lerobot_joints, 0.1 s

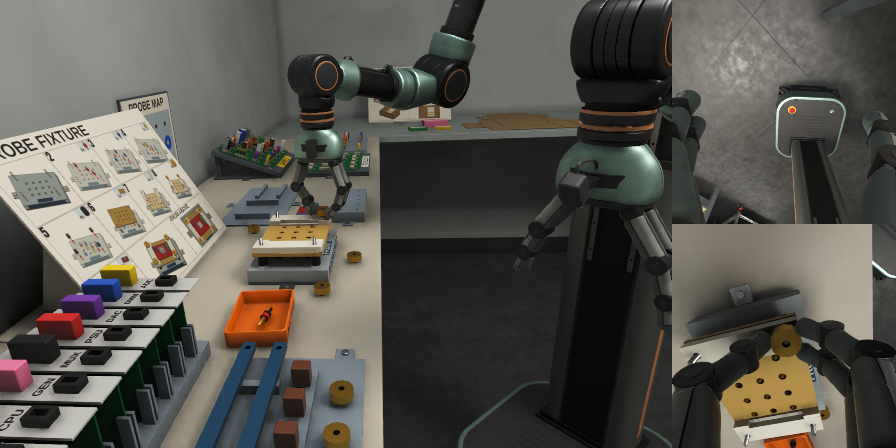R joints 10 11 91 11 -101 -125, 469 -307 80, 0 0 -100, -58 82 0, 19, tips 0 -19 146, 12 17 147, -12 17 147. L joints 13 -10 93 -10 -106 89, 484 182 114, 0 0 -100, 0 -100 0, 126, tips 0 75 145, 12 -74 147, -12 -74 147. Torso joints 880. Base. Camera 941 364 348, -56 -75 -35, -79 61 -5
{"right_j1.pos": 9.6, "right_j2.pos": 11.5, "right_j3.pos": 91.5, "right_j4.pos": 11.3, "right_j5.pos": -100.9, "right_j6.pos": -124.9, "right_grip.pos": 15, "right_thumb_x.pos": 0.0, "right_thumb_y.pos": -18.5, "right_thumb_z.pos": 146.0, "right_index_x.pos": 11.5, "right_index_y.pos": 17.4, "right_index_z.pos": 146.9, "right_middle_x.pos": -11.5, "right_middle_y.pos": 17.1, "right_middle_z.pos": 146.8, "left_j1.pos": 13.1, "left_j2.pos": -9.5, "left_j3.pos": 93.4, "left_j4.pos": -9.6, "left_j5.pos": -106.4, "left_j6.pos": 89.4, "left_grip.pos": 100, "left_thumb_x.pos": 0.0, "left_thumb_y.pos": 75.1, "left_thumb_z.pos": 145.4, "left_index_x.pos": 11.5, "left_index_y.pos": -74.1, "left_index_z.pos": 146.5, "left_middle_x.pos": -11.5, "left_middle_y.pos": -74.1, "left_middle_z.pos": 146.5, "t1.pos": 880.1, "forward.pos": 0.0, "left.pos": 0.0, "turn_left.pos": 0.0}

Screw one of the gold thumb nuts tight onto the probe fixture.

{"right_j1.pos": 9.5, "right_j2.pos": 11.6, "right_j3.pos": 91.5, "right_j4.pos": 11.5, "right_j5.pos": -101.0, "right_j6.pos": -106.8, "right_grip.pos": 1, "right_thumb_x.pos": 0.0, "right_thumb_y.pos": 1.0, "right_thumb_z.pos": 136.4, "right_index_x.pos": 11.5, "right_index_y.pos": 3.4, "right_index_z.pos": 140.8, "right_middle_x.pos": -11.5, "right_middle_y.pos": 3.1, "right_middle_z.pos": 140.8, "left_j1.pos": 13.1, "left_j2.pos": -9.5, "left_j3.pos": 93.4, "left_j4.pos": -9.6, "left_j5.pos": -106.4, "left_j6.pos": 89.4, "left_grip.pos": 100, "left_thumb_x.pos": 0.0, "left_thumb_y.pos": 75.2, "left_thumb_z.pos": 145.4, "left_index_x.pos": 11.5, "left_index_y.pos": -74.1, "left_index_z.pos": 146.5, "left_middle_x.pos": -11.5, "left_middle_y.pos": -74.1, "left_middle_z.pos": 146.5, "t1.pos": 880.1, "forward.pos": -0.1, "left.pos": 0.1, "turn_left.pos": 0.0}
